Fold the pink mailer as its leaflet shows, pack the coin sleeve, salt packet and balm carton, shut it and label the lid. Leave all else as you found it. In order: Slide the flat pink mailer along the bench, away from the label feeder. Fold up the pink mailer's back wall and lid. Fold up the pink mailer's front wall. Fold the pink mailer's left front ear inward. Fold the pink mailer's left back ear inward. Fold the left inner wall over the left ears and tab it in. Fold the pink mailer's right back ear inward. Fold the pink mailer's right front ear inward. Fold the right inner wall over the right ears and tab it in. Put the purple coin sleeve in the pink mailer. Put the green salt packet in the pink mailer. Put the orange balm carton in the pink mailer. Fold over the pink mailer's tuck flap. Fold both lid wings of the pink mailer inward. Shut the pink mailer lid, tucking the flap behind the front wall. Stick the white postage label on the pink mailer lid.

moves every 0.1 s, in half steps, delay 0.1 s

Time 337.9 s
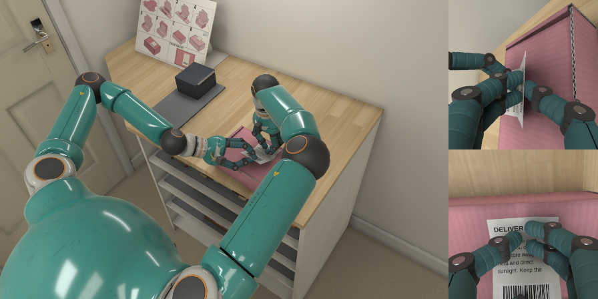C547 R521710444502600503575500434000t500491643i512509645m488509645e535639370 L508704430587548514462581455000t500507646i512493647m488492646e396656461

R500534500t500504499i500497500m500497500 Lt500504500i500496500m500496500
Rt500504499i500497500m500497500 Lt500508499i500493500m500493500
Lt500508499m500496500
Rm500499501 Lt500507499
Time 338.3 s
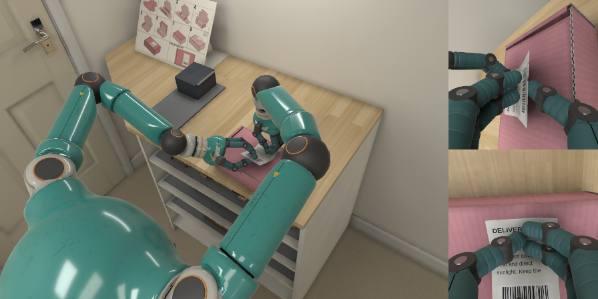C547 R521710444502600503575500434000t500495642i512507643m488506643e535639370 L508704430587548514462581455006t500512646i512489647m488488646e396656461

Rt500500501i500500501
Rm500500501 Lt500501499
Rt500499501
L498498498t500498499
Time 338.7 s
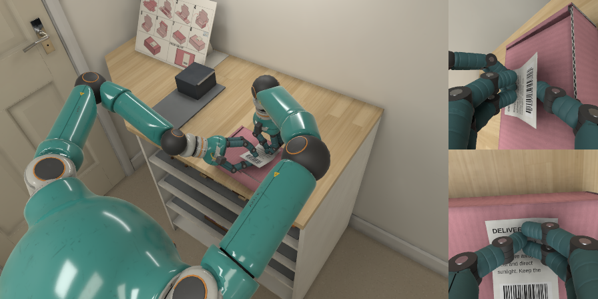C547 R521710444502600503575501434000t500495642i512506643m488506643e535639370 L508704430587548514462581456016t500519646i512485647m488486646e396656461

Rm500501501 L497498495
L495498493t500497499
L493498493t500497499
Rm500500501 L493496491t500497499
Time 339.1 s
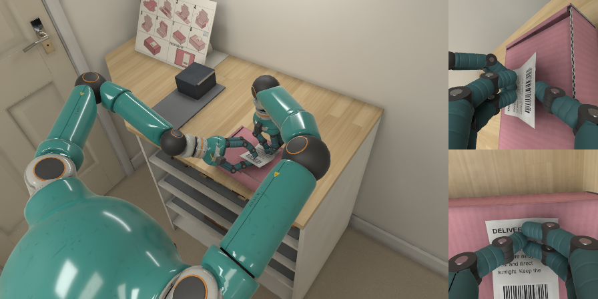C547 R521710444502600503575501434000t500495641i512506643m488506643e535639370 L507704430586548515462581456015t500518645i512485647m488486646e396656461

Rt500500501i500499501 L492496490t500497499
Rm500499501 L492494488t500497499
L490492488t500497499
L490490486t500497499
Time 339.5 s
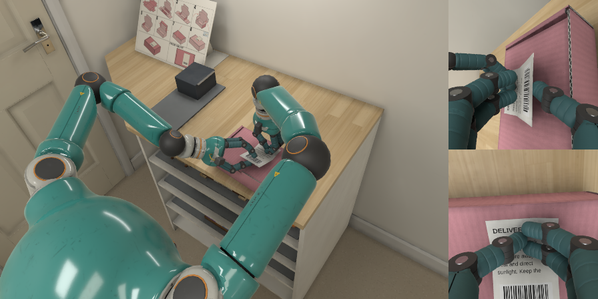C547 R521710444502600503575501434000t500496641i512506643m488506643e535639370 L507704429586548515463581456014t500517646i512485647m488486646e395656461

L489488484
L485486479t500496498
L484482477
Rt500497502i500502502m500502502 L482480475
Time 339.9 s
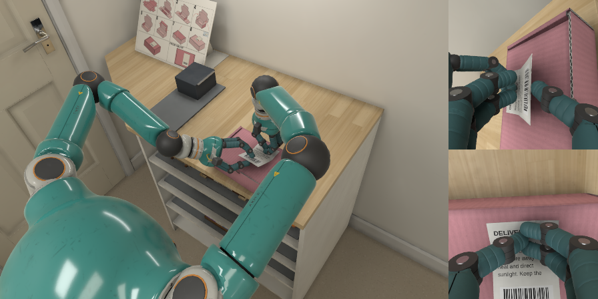C547 R520710444502600503575501434000t500497641i512505643m488505643e535639370 L505702427586548515463581456014t500517646i512485647m488486646e395655460

L480484484t500499499
Rt500496503m500503503 L489494494t500502501
Ri500503503
Rm500504503
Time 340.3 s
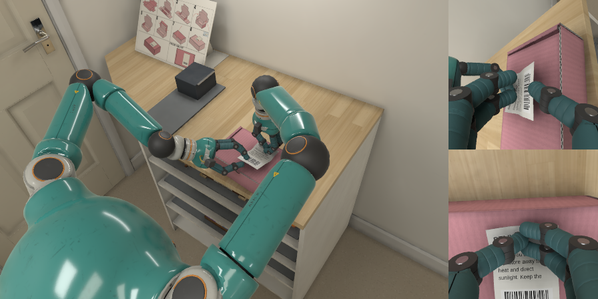C547 R521710444502600504575501434000t500496641i512504643m488504643e535639370 L501699423587548514462581456012t500514645i512485647m488486646e393654460

Rt500496503i500504503
Rt500495503
hold
Ri500505503m500505503 L504502503
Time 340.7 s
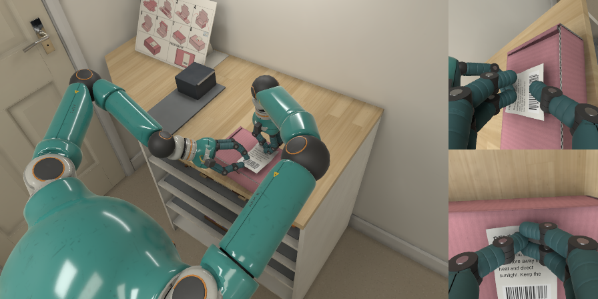C547 R521710444502600504575501434000t500496641i512504643m488504643e535639370 L501699423587548514462581455012t500515646i512485647m488486646e393654460

L505502505
Rt500494503
hold
hold
R503526496 L492510488503492505500
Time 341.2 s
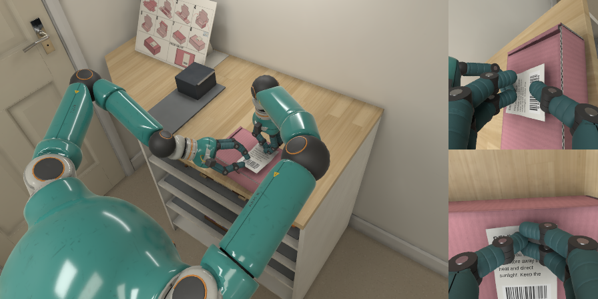C547 R521710444502600504575501434000t500496641i512504643m488504643e535639370 L502699424587548514462581455012t500515646i512485647m488486646e393654460

R503518496t500496503i500504503 L482522475507482509500
R503514496m500504503 L481546468513468518500e612508487
R502508498e496496501 L485570469520456526500e666506468
L490576474525450529500e686514443
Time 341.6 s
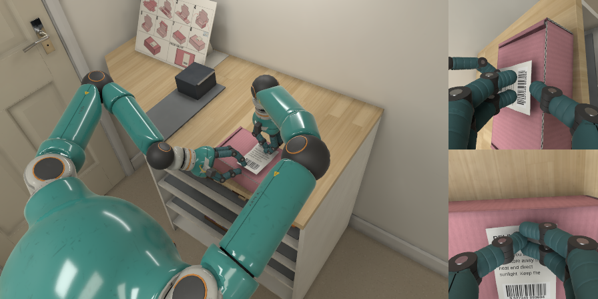C547 R521710444502600503575501434000t500495642i512504643m488504643e535639370 L498705419580553528462581455012t500515646i512485647m488486646e405655460

Rt500496502i500504502m500504502 L495574481525450529500e676514421
R502510498t500496502i500504502m500504502 L500552490519464521500e619500435
Rt500495502i500505502m500505502 L506522503e551488464
R494510497 L507504509e512480488
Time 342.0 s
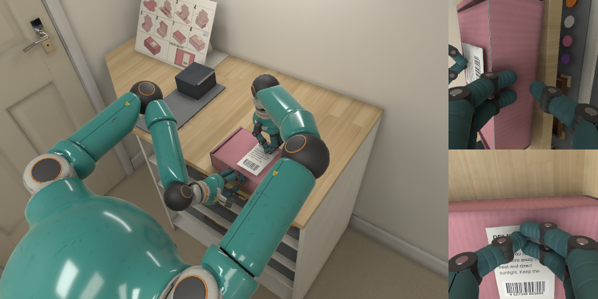C547 R521710444502600503575501434000t500494642i512505644m488505644e534638370 L496719415555558559462581456012t500515646i512485647m488486646e439657446

R487510494t500495502 L505502507500498502500e507480493
R482510487t500496502i500504502 Le507486493
R479512480t500498502i500502502
R478512474t500500501i500501501m500501501
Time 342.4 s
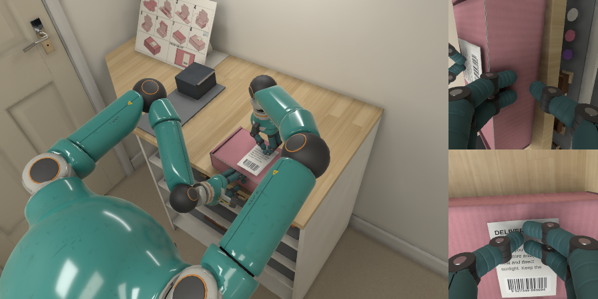C547 R519709443502600503575500434000t500492643i512508645m488508645e535637369 L497719417553559561461581456012t500515646i512485647m488486646e441653444

R475512469
R473512467t500499501
R473514467t500497501i500502501m500503502
R473514467m500504502
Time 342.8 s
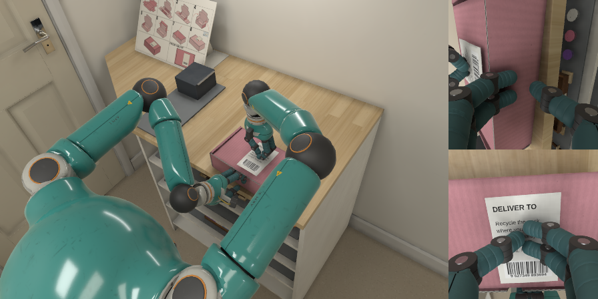C547 R514709438502600503575501434000t500493643i512508646m488506644e537634367 L497719417553559561461581456012t500515646i512485647m488486646e441653444

R475512467
R477512470
R478512472t500497501
R482512477i500503501
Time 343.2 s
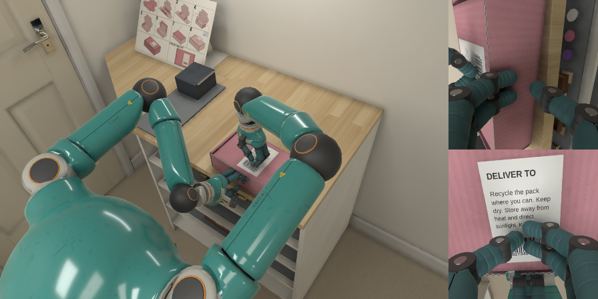C547 R509710432502600504575501434000t500492644i512507645m488508645e538632364 L497719417553559561461581456012t500515646i512485647m488486646e441653444

R487512483
R492510488
Rt500498501i500502501
Rt500499501m500502501
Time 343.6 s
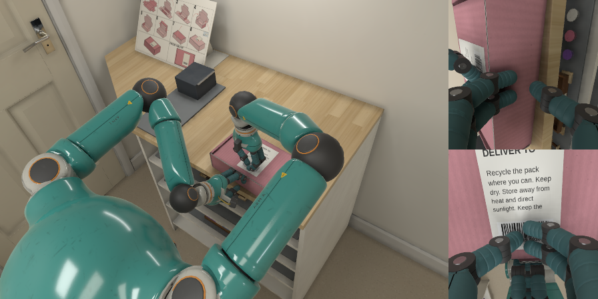C547 R506710429502600503575500434000t500491644i512508645m488508645e539631363 L497719417553559561461581456012t500515646i512485647m488486646e441653444

Ri500501501m500501501
hold
hold
Rm500502501
Rt500498501i500502501 L500500498
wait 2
R498490498 L491498492t500502500i500499500m500498500
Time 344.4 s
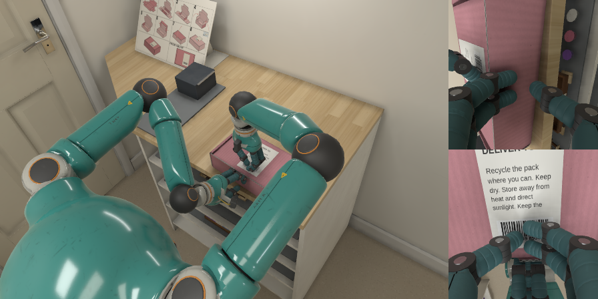C547 R506710429502600503575501434000t500491644i512508645m488508645e539631363 L497719417553559561461581456012t500515646i512485647m488486646e441653444

R501470496t500495501i500505501m500505501 L482490487498502500500t500510500i500490500m500490500e505476493
R516446489t500489501i500511501m500511501 L469456501493502505500t500513500i500487500m500486500e477432506
R531436473t500483501i500517501m500517501 L461424524488502512500t500511500
R550436458t500484500i500516500m500516500e528462442 L465416539485504516500
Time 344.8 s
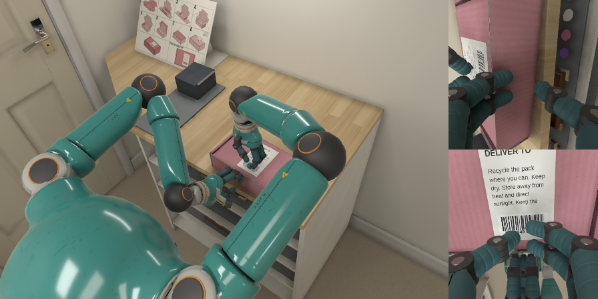C547 R508704427502600503575500434009t500486645i512512646m488512646e540628361 L494715416553561559460580454027t500523646i512479647m488479646e440647444

R564444448t500490500 L473424548485504518500i500497500e386440539
R580456439i500505500m500505500 L483442564483504517500
R590468436 L488456579480504519500
R583480443 L489464585478504521500
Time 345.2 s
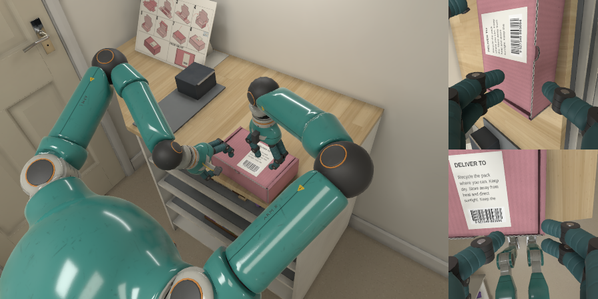C547 R521691416502600503575501434039t500471645i512527646m488527646e547621346 L487699426546574550449568447039t500529646i512472647m488472646e416632453

R569486455 L489464585478506521500
R539494474 L489464585480506521500
L490468580480506521500
L493480550488504512500
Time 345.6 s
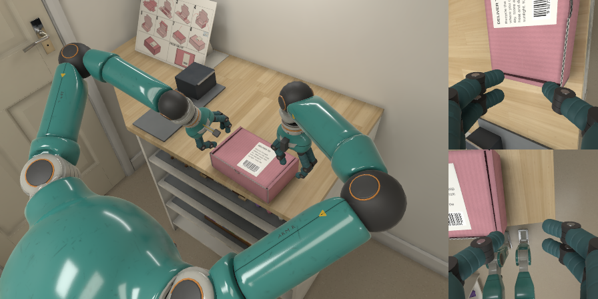C547 R535688406502600503575501434039t500471645i512528647m488528647e554622333 L485691444535587535438550439040t500529646i512472647m488472646e396629455

hold
hold
hold
L500502500500500502500
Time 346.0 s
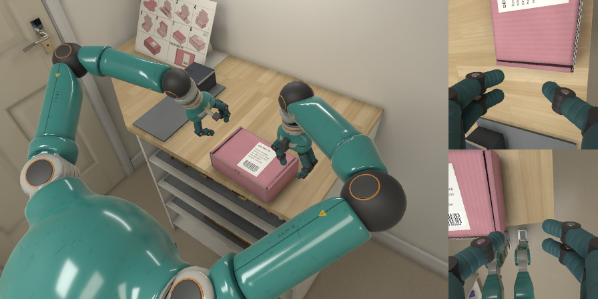C547 R535688407502600502575500434039t500471645i512528647m488528647e554622333 L484688450531590529435543437040t500529646i512472647m488472646e393629455

hold
hold
hold
hold
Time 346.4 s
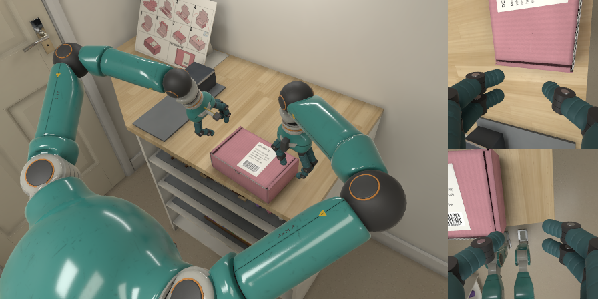C547 R535688407502600502575500434039t500471645i512528647m488528647e554622333 L484689450530591529434542437040t500529646i512472647m488472646e394629455

hold
hold
hold
hold
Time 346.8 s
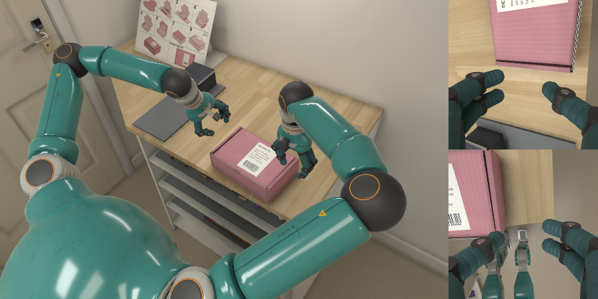C547 R535688407502600502575500434039t500471645i512528647m488528647e554622333 L484689450530591529434542437040t500529646i512472647m488472646e394629455

hold
hold
hold
hold
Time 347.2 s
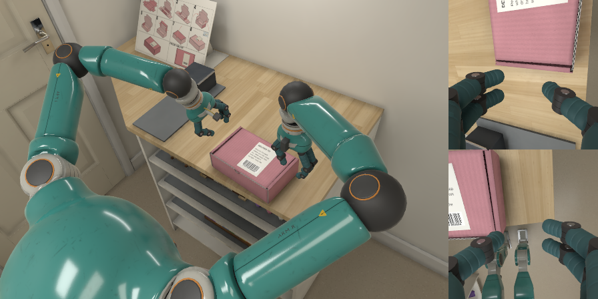C547 R535688407502600502575500434039t500471645i512528647m488528647e554622333 L484689450530591529434542437040t500529646i512472647m488472646e394629455

done
